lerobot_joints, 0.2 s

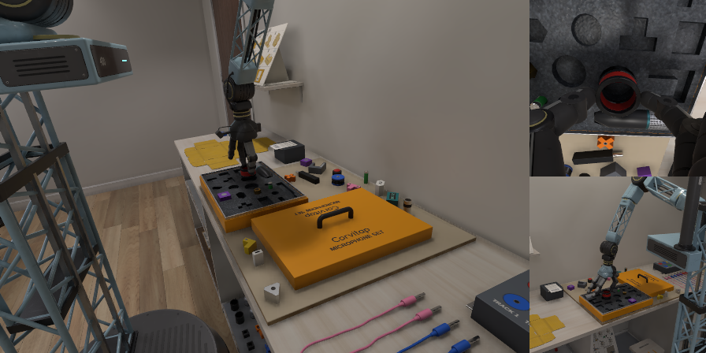R joints -3 71 34 117 83 -31 -166, 483 285 859, -1 1 -100, -17 99 1, 54, tips 0 -39 176, 30 117 163, 0 38 178, -30 113 166. Torso joints 759. Base. Camera 353 -745 1242, 17 91 -39, 97 -22 -9
{"j1.pos": -2.6, "j2.pos": 70.7, "j3.pos": 33.8, "j4.pos": 117.3, "j5.pos": 83.0, "j6.pos": -31.4, "j7.pos": -166.4, "grip.pos": 35, "thumb_x.pos": 0.0, "thumb_y.pos": -39.2, "thumb_z.pos": 175.9, "index_x.pos": 30.3, "index_y.pos": 117.5, "index_z.pos": 163.3, "middle_x.pos": 0.0, "middle_y.pos": 37.8, "middle_z.pos": 177.8, "ring_x.pos": -30.3, "ring_y.pos": 113.0, "ring_z.pos": 165.7, "t1.pos": 758.6, "forward.pos": 0.0, "left.pos": 0.0, "turn_left.pos": 0.0}

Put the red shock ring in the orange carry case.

{"j1.pos": -2.8, "j2.pos": 72.3, "j3.pos": 33.1, "j4.pos": 116.2, "j5.pos": 82.3, "j6.pos": -30.9, "j7.pos": -166.5, "grip.pos": 25, "thumb_x.pos": 0.0, "thumb_y.pos": -36.8, "thumb_z.pos": 175.4, "index_x.pos": 30.3, "index_y.pos": 117.4, "index_z.pos": 163.5, "middle_x.pos": 0.0, "middle_y.pos": 34.8, "middle_z.pos": 177.4, "ring_x.pos": -30.3, "ring_y.pos": 113.1, "ring_z.pos": 165.6, "t1.pos": 758.6, "forward.pos": 0.1, "left.pos": 0.0, "turn_left.pos": 0.0}
